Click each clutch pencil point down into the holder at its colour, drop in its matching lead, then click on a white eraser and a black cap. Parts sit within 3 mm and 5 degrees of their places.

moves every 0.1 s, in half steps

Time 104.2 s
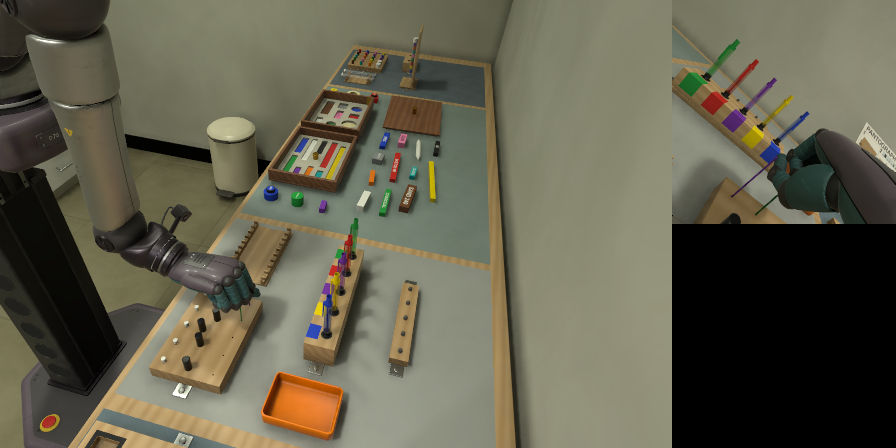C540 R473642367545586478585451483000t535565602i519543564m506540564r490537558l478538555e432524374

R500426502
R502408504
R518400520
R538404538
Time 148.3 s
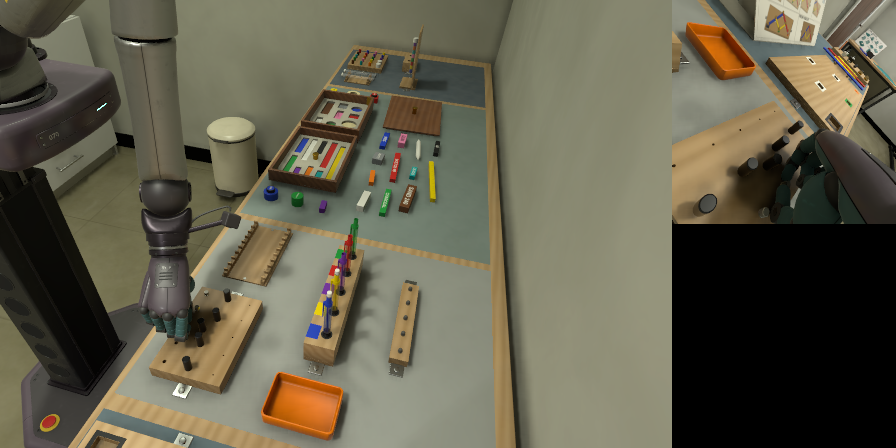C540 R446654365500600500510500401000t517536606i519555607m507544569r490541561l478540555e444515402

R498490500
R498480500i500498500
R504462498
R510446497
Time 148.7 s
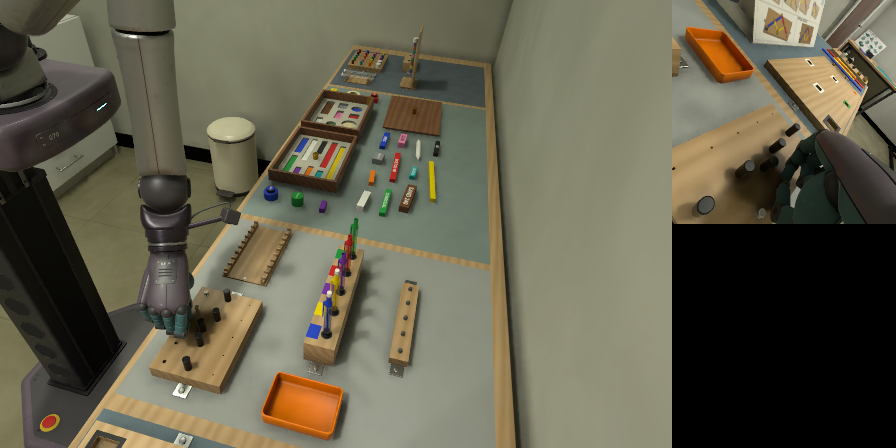C540 R447651365500600500510500400000t517536606i519555608m507544569r490541561l478540555e443512403

R523424496i500498499e468432537
R536408500t501502499
R557408510
R578420525
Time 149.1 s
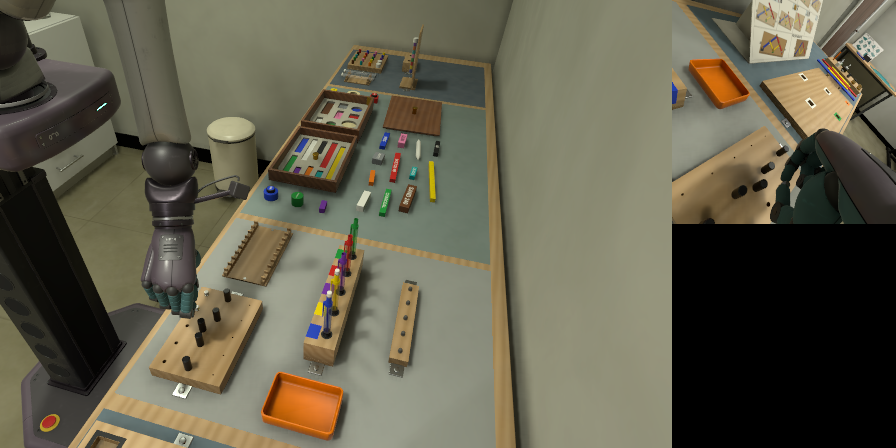C540 R451638365500600500510500400000t518536606i519555608m507544569r490541561l478540555e436500412

R595438537
R604450544
R606456546
R606458546
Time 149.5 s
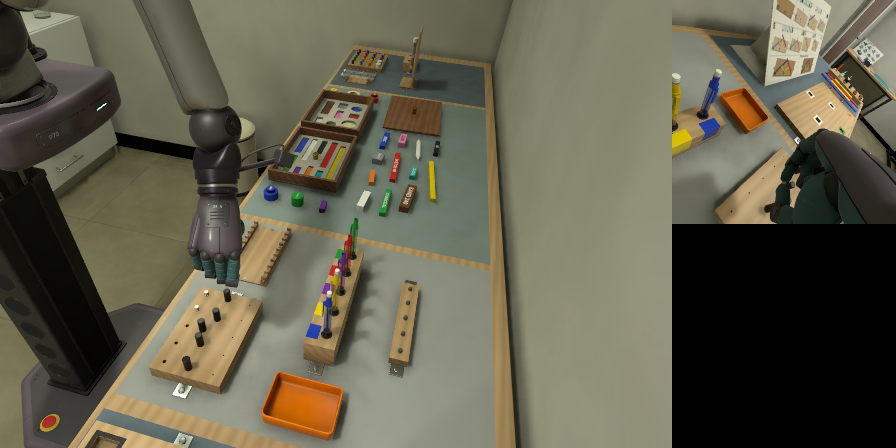C540 R471626372500600499510499401000t518536606i519555608m507544569r490541561l478540555e433494416

R604456546
R606458546
R608460544
R608466538
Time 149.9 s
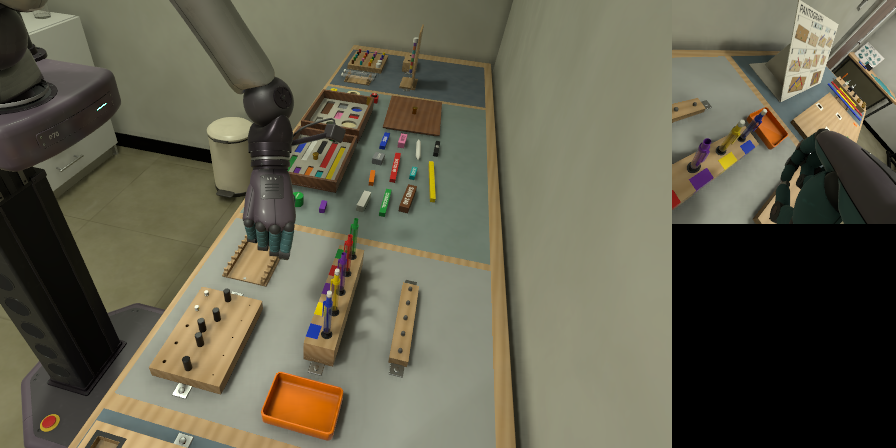C540 R490619380500600499510499400000t518536606i519555608m507544569r490541561l478540555e433495415

R606484522
R598504505
R580518491
R558518486
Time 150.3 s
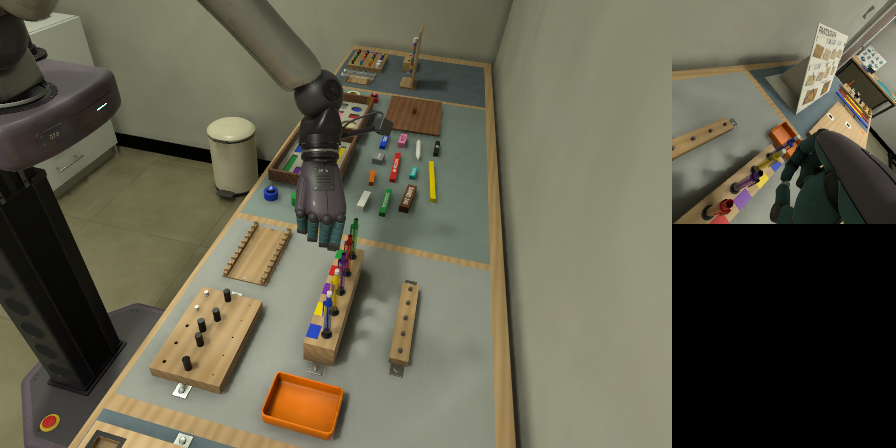C540 R508618382499600499510500400000t518536606i519555608m507544569r490541561l478540555e440504413

R531510491
hold
hold
hold
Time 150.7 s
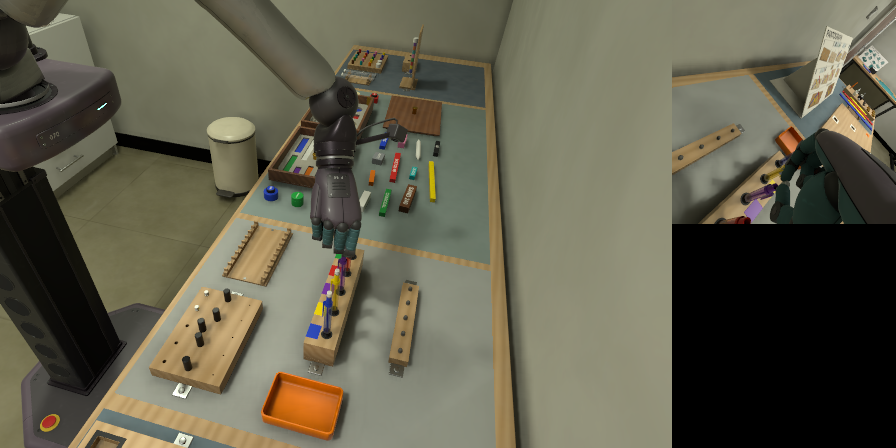C540 R512620381500600500510500400000t518536606i519555608m507544569r490541561l478540555e442507412

R498500498
hold
R498508496
R497516494
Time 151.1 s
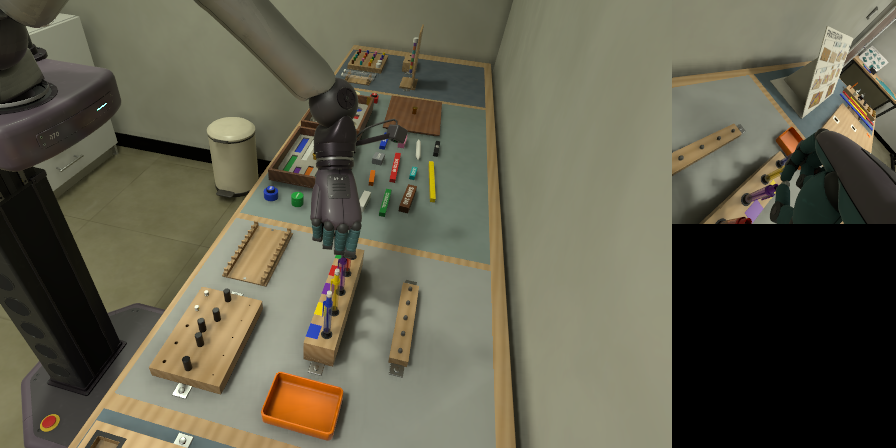C540 R512621381500600499510499400000t518536606i519555608m507544569r490541561l478540555e442508412

R497520494e510516503
R496518496e508512505
R498510500
Rt499501500
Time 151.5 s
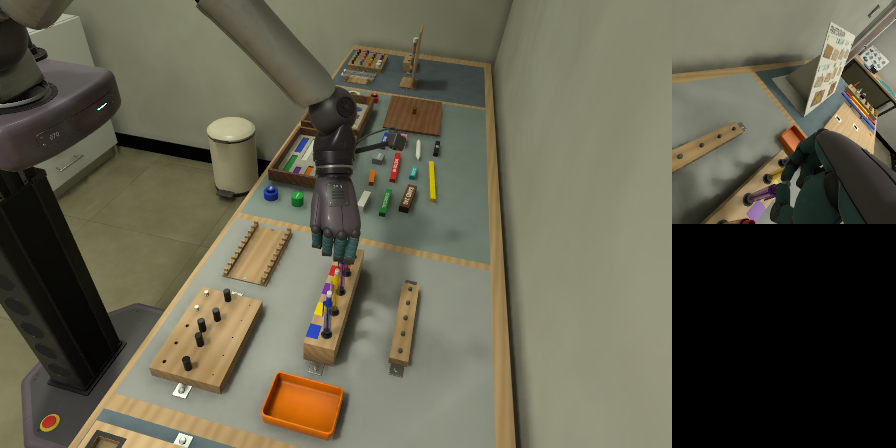C540 R512623381500600499510499400000t518536606i519555607m507544569r490541561l478540555e443509413

Rt500501500i500499500
Rt500499500i500501500
Rt501496501i500503500
Rt500495501i499505500
